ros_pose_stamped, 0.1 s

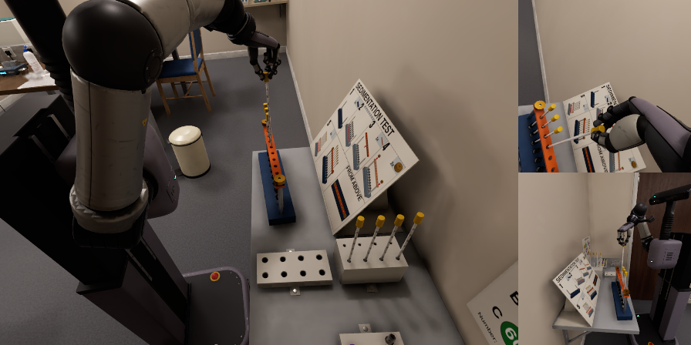R 390 164 1184, 3 1 -100, 92 39 3, 4, tips 13 30 104, 20 46 105, 5 47 105, -8 36 47. Base. Camera 310 -466 1437, 4 74 -67, 99 -14 -9
pose: {position: {x: 0.3899, y: 0.1639, z: 1.1841}, orientation: {x: 0.551, y: 0.834, z: 0.013, w: 0.011}}
gripper: {position: 0.0041}
thumb: {thumb_x: 0.0125, thumb_y: 0.0297, thumb_z: 0.1040}
index: {index_x: 0.0203, index_y: 0.0456, index_z: 0.1052}
middle: {middle_x: 0.0047, middle_y: 0.0471, middle_z: 0.1051}
ring: {ring_x: -0.0082, ring_y: 0.0358, ring_z: 0.0468}
base: {forward: 0.0000, left: 0.0000, turn_left: 0.000}

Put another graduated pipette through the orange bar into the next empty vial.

pose: {position: {x: 0.3902, y: 0.1635, z: 1.1798}, orientation: {x: 0.551, y: 0.835, z: 0.013, w: 0.012}}
gripper: {position: 0.0000}
thumb: {thumb_x: 0.0136, thumb_y: 0.0404, thumb_z: 0.1003}
index: {index_x: 0.0190, index_y: 0.0415, index_z: 0.1039}
middle: {middle_x: 0.0051, middle_y: 0.0419, middle_z: 0.1029}
ring: {ring_x: -0.0082, ring_y: 0.0359, ring_z: 0.0467}
base: {forward: 0.0000, left: -0.0001, turn_left: 0.000}
